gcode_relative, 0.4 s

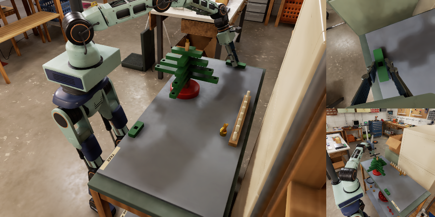R 587 535 41, 47 -3 -88, -7 -100 0, 29. Base. Camera 741 -713 707, -33 69 -64, 91 42 -1

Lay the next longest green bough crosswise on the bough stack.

G91 G1 X-7.4 Y-29.9 Z59.6 A0.1 B-0.2 C-8.3 S20.5
